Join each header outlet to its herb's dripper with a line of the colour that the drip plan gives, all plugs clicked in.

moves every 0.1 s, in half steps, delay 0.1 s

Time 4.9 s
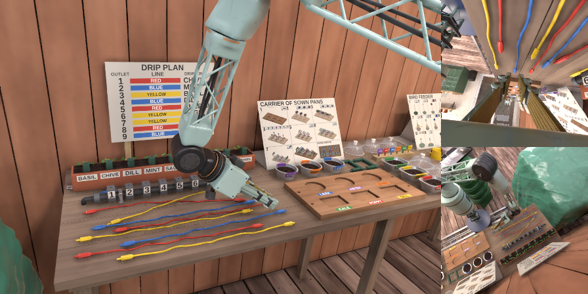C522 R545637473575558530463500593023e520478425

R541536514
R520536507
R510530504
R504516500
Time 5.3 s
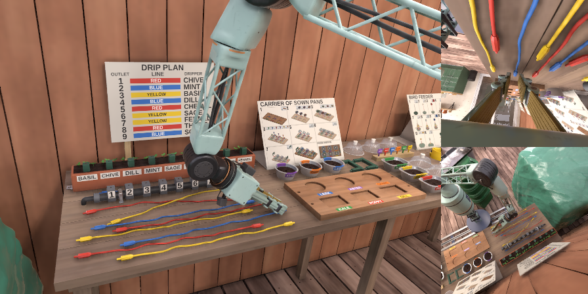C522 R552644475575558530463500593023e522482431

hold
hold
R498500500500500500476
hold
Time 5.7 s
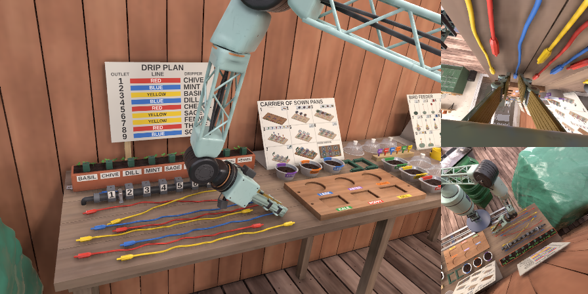C522 R553645475575558530463500593023e521484431

R500500500
hold
hold
hold
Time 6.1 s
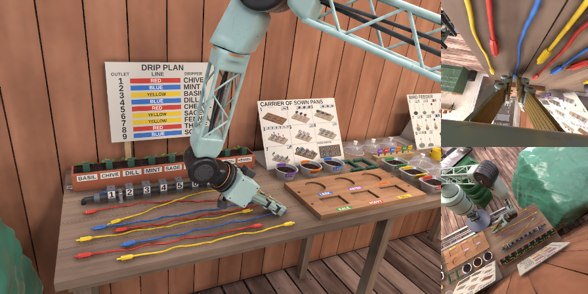C522 R553645475576558530463500593011e521484432

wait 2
R496474510502500502500
R489452517506500504500
R485448521515504511500
R485462523527506515500
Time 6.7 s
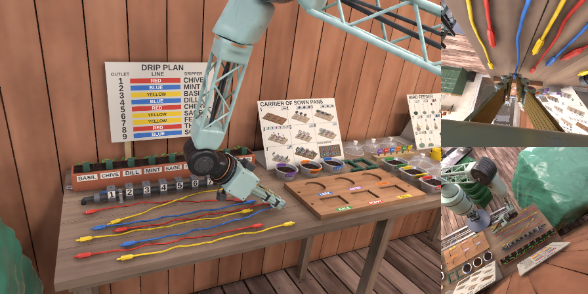C522 R551639478574559532463496593011e523479431

R487474521533506518500
R487478519533506520500
R487482517531506524500
R487482517531506524500
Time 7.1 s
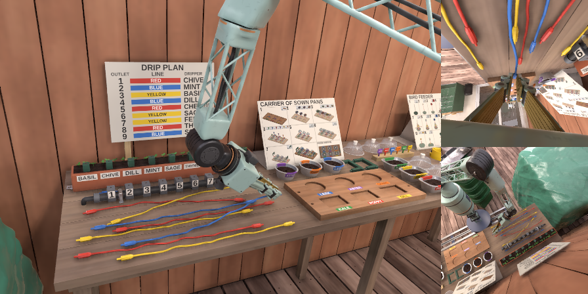C522 R549634482567561542471470591011e525471428

R487482519529508525500
R487486521527510527500
R487486521525510529500
R485486521525510529500
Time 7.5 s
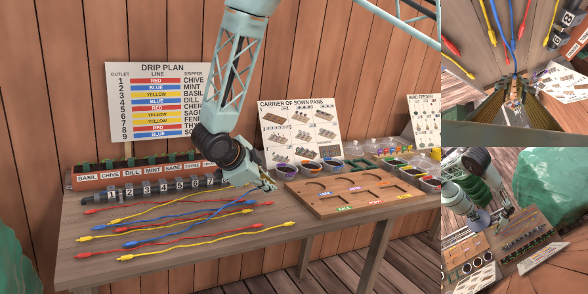C522 R546630487559564550485448584011e528465426

R485486521525510529500
R487488521523512529500
R487488521521514531500
R485490521518514533500
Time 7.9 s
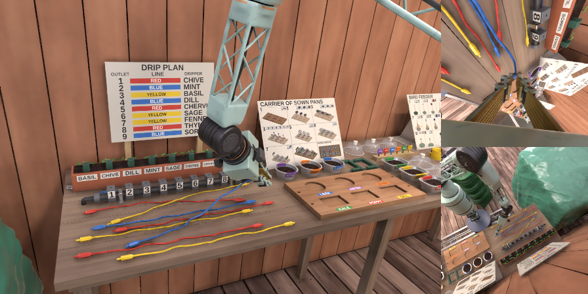C522 R543628491549566557505433574011e531459426

R485490523516514533500
R485488523516514533500
R487490521514514533500
R487490521514516533500
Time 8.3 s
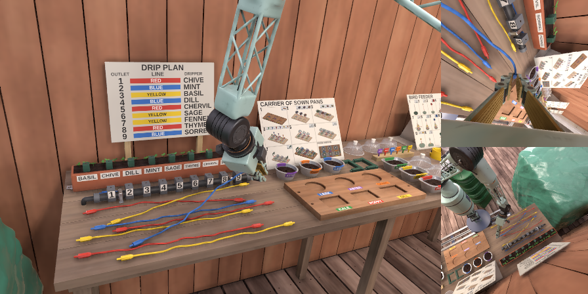C522 R540625496540570560530428563011e535454427

R485490521512516535500
R485490521510516535500
R487490521510518535500
R487490521510518535500
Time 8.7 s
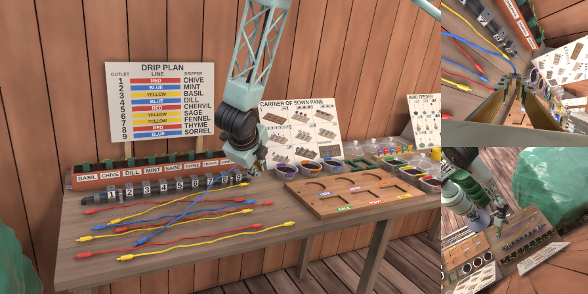C522 R537623500530573562554434552011e540450429

R485490523508518532500
R485490523506518534500
R485490523506518534500
R487490521504518534500
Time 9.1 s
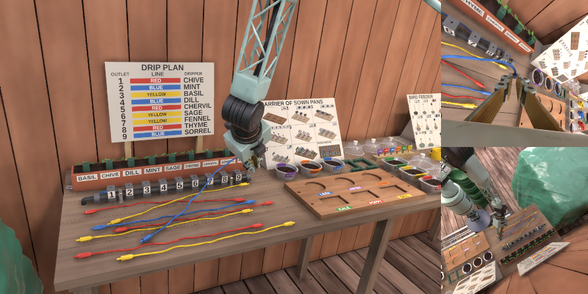C522 R533621505521575563576447538011e544446431

R487490521504520534500
R487492521502520534500
R485492521502520534500
R485494523500520534500
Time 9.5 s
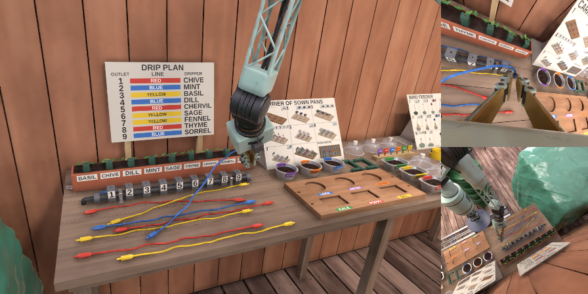C522 R531620509512577562591466524011e549442434

R485496525500522534500
R483498525498522534500
R479506529498520532500
R478516533499518528500
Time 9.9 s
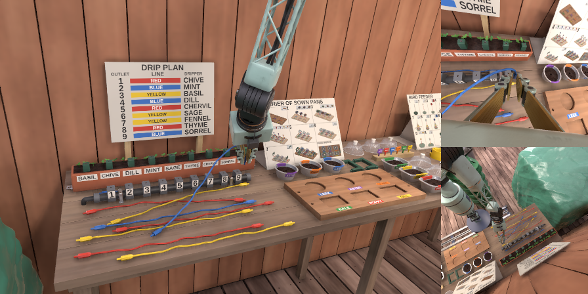C522 R527619515504579561599489508011e554441438

R479532527499512520500
R485540515
R492530508
R498512502
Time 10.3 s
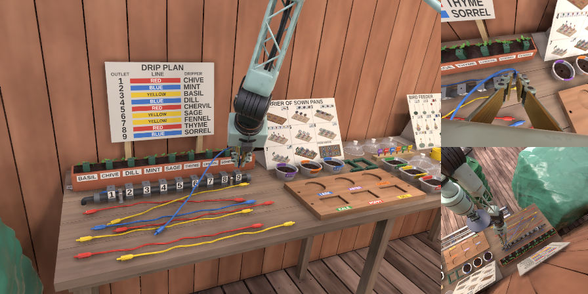C522 R523626519500580560600500500011e553446443

hold
hold
hold
hold
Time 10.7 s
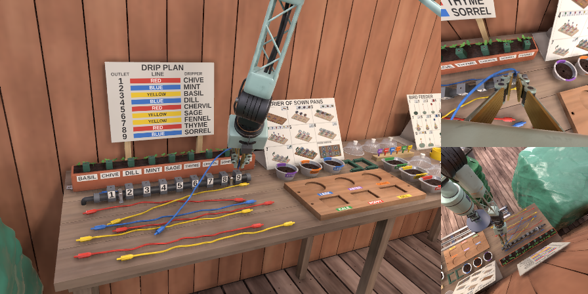C522 R523626519499580560600500501011e553447444

hold
hold
R498506500
R498514500500500502500
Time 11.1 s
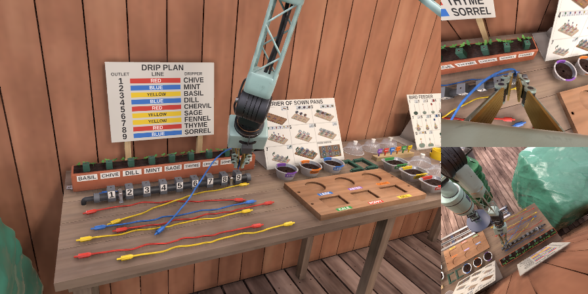C522 R523626519499580560600500501011e553447444

R498516504
R500510508
R500506508
R500506506
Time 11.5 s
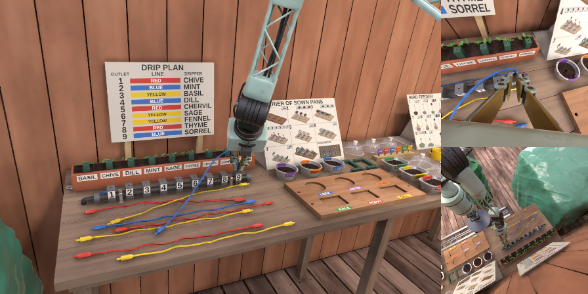C522 R523629520499580560600501501011e552449445

R500506506
R500506504
R500508500
R498514498
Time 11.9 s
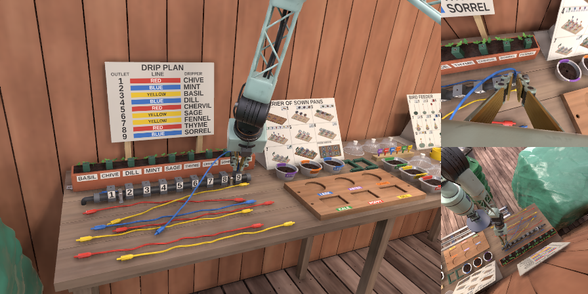C522 R523630521499580560600501501011e552450446

R498524498
R500530498
R500528498
R500520500
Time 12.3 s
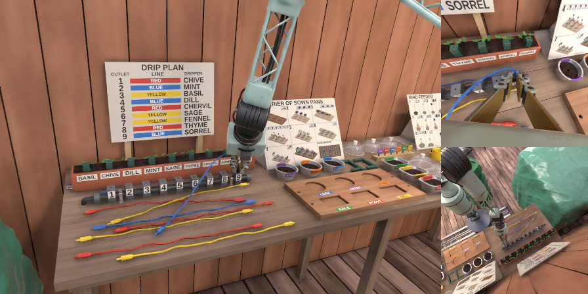C522 R523633521499579562600501501011e550453446

R500506498
R500498498
R500496498
hold
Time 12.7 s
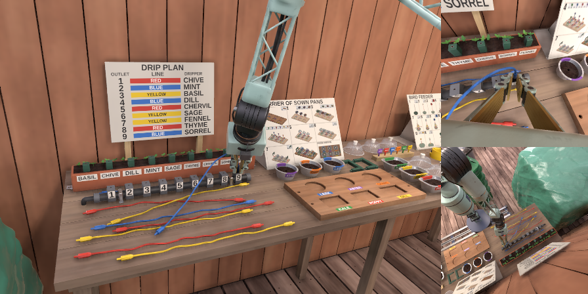C522 R523633521499580560600501500011e550453447

hold
hold
R498496498500502500512
R498498498
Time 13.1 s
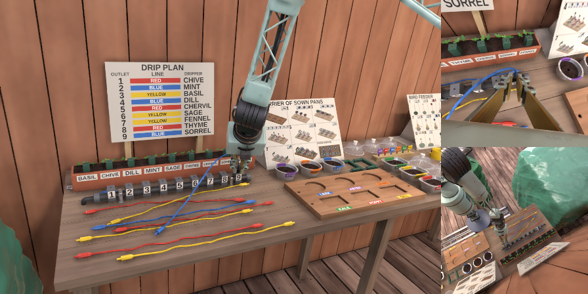C522 R523633521500580560600500500011e551452447

hold
hold
hold
hold
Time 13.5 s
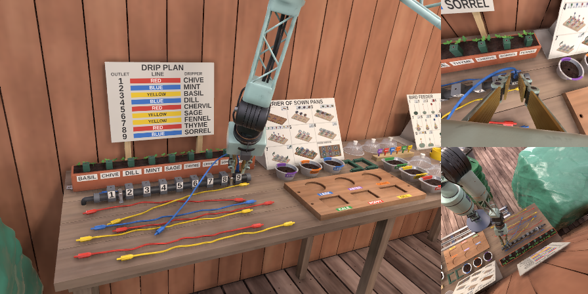C522 R523632521498580561600502500023e550452447

R500496498
R499478486
R497456472
R490436457502502494500
R482432451504506490500
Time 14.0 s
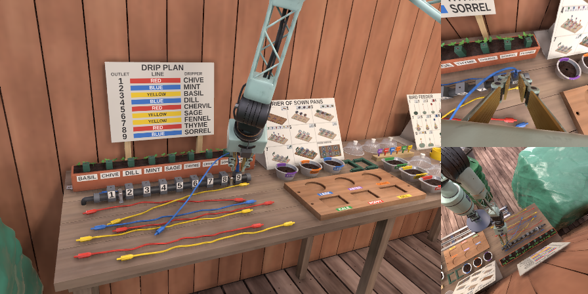C522 R522628518498579561600502501023e551448444

R474440455503510486500
R474452463501516484500
R473462469499518484500
R470466466497520486500
